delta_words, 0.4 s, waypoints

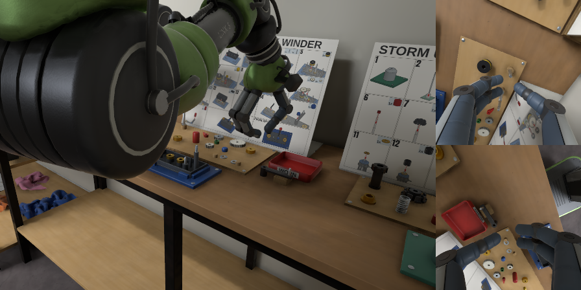R 92 191 545, 0 100 0, -84 0 -54, 21, tips 0 -20 129, 12 18 130, -12 19 130. L -139 210 899, 0 100 -1, 33 1 94, 17, tips 0 18 145, 12 -17 147, -12 -16 147. Base. Camera 302, 2 37 93, 100 -5 0

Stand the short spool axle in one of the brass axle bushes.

R right 0 close 1t500500500i500500500m500500500 L left 1 down 13 away 4 tipaway 1 close 1t500500499i500501500m500500500 B500500500
